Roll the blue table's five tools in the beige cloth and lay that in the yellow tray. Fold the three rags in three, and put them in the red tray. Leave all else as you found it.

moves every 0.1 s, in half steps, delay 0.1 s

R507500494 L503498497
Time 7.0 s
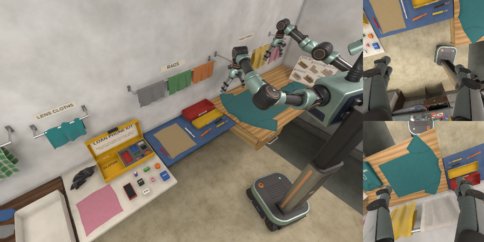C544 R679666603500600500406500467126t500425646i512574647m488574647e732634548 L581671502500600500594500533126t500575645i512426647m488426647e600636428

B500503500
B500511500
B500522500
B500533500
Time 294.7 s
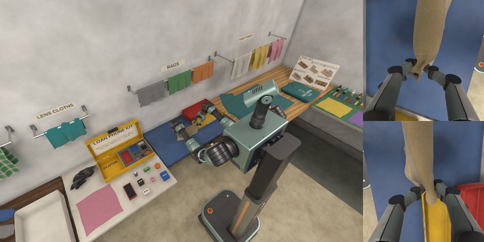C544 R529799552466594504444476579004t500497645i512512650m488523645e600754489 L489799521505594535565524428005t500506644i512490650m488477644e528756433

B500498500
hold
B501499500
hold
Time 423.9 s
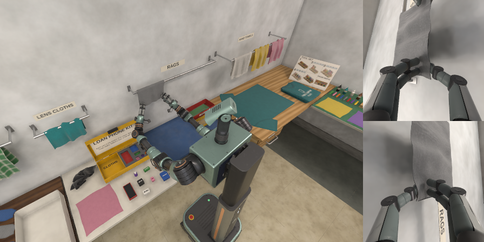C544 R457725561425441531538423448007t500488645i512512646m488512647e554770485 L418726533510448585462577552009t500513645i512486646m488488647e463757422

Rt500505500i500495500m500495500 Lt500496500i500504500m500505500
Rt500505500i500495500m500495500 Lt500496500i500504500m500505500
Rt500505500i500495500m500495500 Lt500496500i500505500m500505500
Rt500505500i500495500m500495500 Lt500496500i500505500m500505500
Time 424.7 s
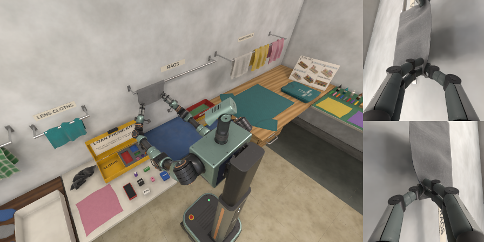C544 R457725561425441531538423448000t500493647i512506648m488506649e554770485 L418726533510448585462577552000t500508647i512493648m488495649e463757422

Rt500516492i500489494m500488494 Lt500492497i500506498m500508497
Rt500516493 Lt500487494i500509495m500511495
Lt500484493i500511495m500513494
Ri500489495 Li500511495
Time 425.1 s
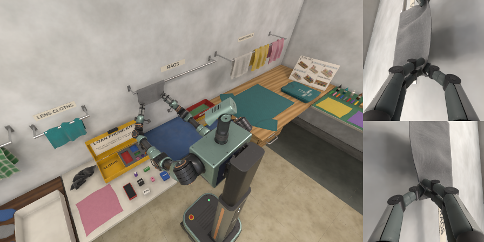C544 R457725561425441531538423448000t500494647i512505647m488506648e554770485 L418726533510448585462577552000t500508647i512494648m488496648e463757422

hold
hold
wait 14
R506492492499500496500 L506492492498500499500
R511486487495500495500 L513484485495500497500
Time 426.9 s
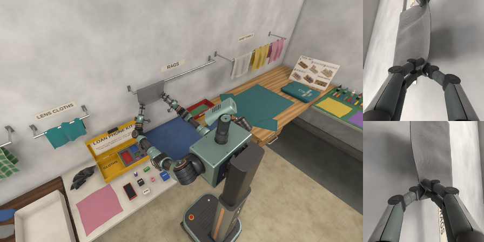C544 R457724561424443532537422449000t500494647i512506647m488506648e555771485 L418726533509449585463578551000t500508647i512494648m488496648e463757421

R519478477490500492500 L519472475492500494500
R522472472487500491500 L522464472489500490500
R523466474489500490500 L522462472487500491500
R518466479488500493500 L519462477487500491500
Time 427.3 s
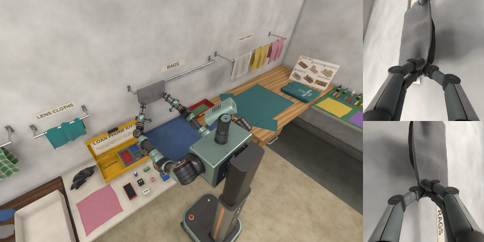C544 R461719556421451536532416455000t500494647i512506647m488506648e557774480 L422719528506455589467584544000t500508647i512494648m488496648e468765417

R516466482488500493500 L516464480489500490500
R514466482488498493500 L514462482489500490500
R515458484487498491500 L513454485490500492500
R515450484487500491500 L513448487490500492500
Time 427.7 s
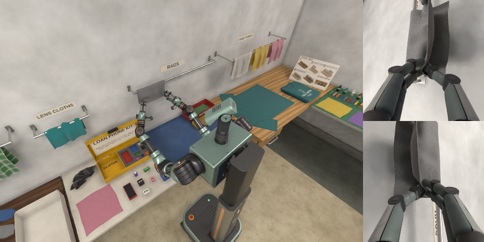C544 R464711553418459539527411463000t500494647i512506647m488506648e558775478 L425711525503462592473589537000t500508647i512494648m488496648e470767415

R515440484487502491500 L513440487487500491500
R513436487487500491500 L513434487485500489500
R511428487485500489500 L511426485485500489500
R510422489485500489500 L509424487485500489500
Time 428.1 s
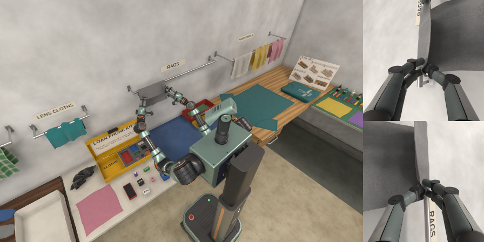C544 R466700551416467543521407470000t500495647i512506647m488506648e553772480 L427700523501470596478593529000t500508647i512494648m488496648e469764418

R510422491485500489500 L509424487487500489500
R508426492490498492500 L511426487490498492500
R506426492492496494500 L511424487492496494500
R507426494495494495500 L511426487495496495500
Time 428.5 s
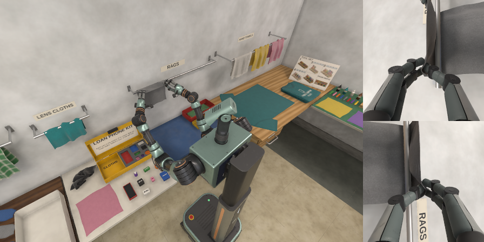C544 R467685549413476544516404478000t500495647i512506647m488506648e546763488 L428684520498478598484596521000t500508647i512494648m488496648e465756424

R507424494495494497500 L513424485497494497500
R504424493498494499500 L513424485497494497500
R504424493497494497500 L511422485497494497500
R504426493497494497500 L511426485497494497500
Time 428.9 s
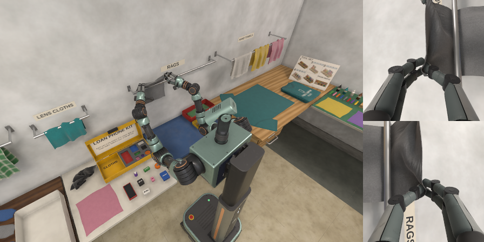C544 R468667548411480541514403482000t500495647i512506647m488506648e542752497 L430667517493481598486597518000t500507647i512494648m488496648e462747429

R504426493497494497500 L511426485497494497500
R504426493497494497500 L511426487498494499500
R504424493495494497500 L509424487498494499500
R502424493495494497500 L509424486497494497500
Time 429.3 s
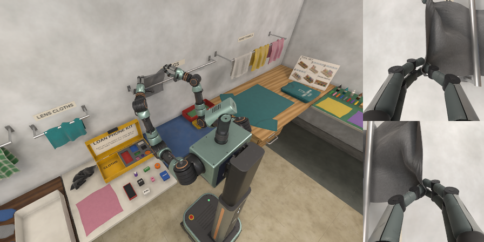C544 R468652547409483537512402486000t500495647i512506647m488506648e539738504 L432652515488484598487598515000t500507647i512494648m488496648e460736434

R502424493497494497500 L509424486495494497500
R502424493497494497500 L509424486495494497500
R501424494497494497500 L509424486497494497500
R501426494497494497500 L509426486497494497500
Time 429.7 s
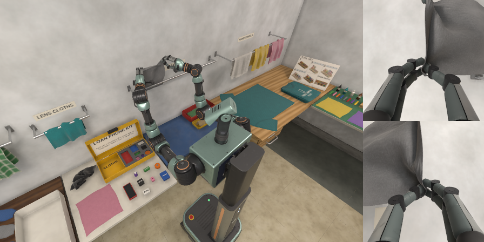C544 R468638547407486534510401488000t500495647i512506647m488506648e538722509 L433638513484487598489599512000t500507647i512494648m488496648e458721437

R501430494498496499500 L507432486497494497500
R501440494498496499500 L505440486497494497500
R501452494498496499500 L503452489
R501466496 L504464493500498498500
